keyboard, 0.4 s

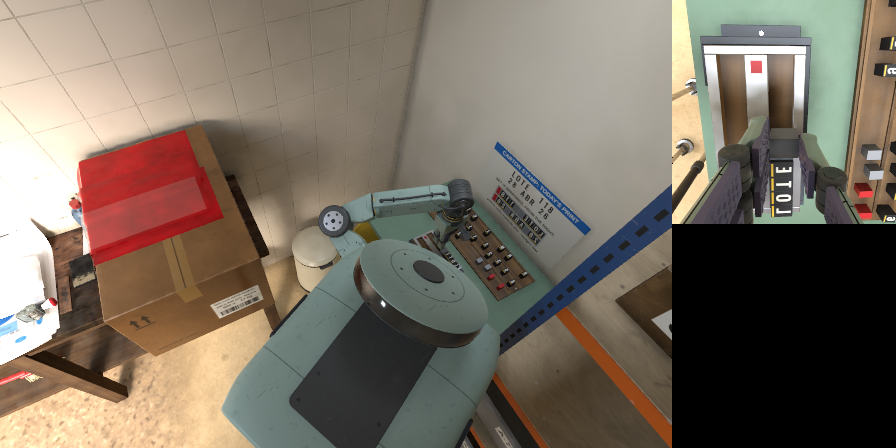R 363 1057 665, 5 100 3, 89 -6 45, 21. Base. Camera 1209, 0 82 57, 100 0 0

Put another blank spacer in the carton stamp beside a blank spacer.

> a1 f9 s1 x5
